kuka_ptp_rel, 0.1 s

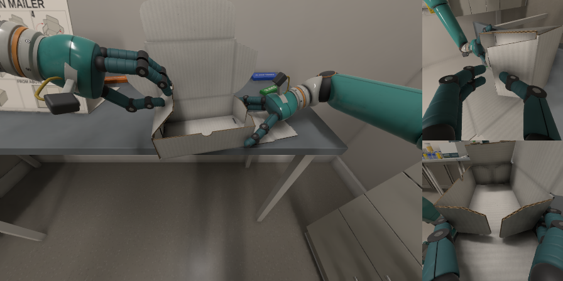R joints 48 24 -17 50 103 -89 -9, 490 -71 787, -20 93 -32, 98 20 -1, 126, tips 0 -80 143, 12 84 140, -12 81 143. L joints 28 54 -26 117 85 -44 -53, 441 96 892, 32 -81 -49, 13 54 -83, 23, tips 0 20 145, 12 -20 146, -12 -20 146. Torso joints 466. Base. Head 0 45. Camera 189 0 1018, 71 0 -71, 0 -100 0

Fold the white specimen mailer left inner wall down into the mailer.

L: PTP_REL {A1 0.64, A2 0.54, A3 -0.74, A4 0.27, A5 -2.33, A6 -0.88, A7 2.26}
L: GRIP(22.9)
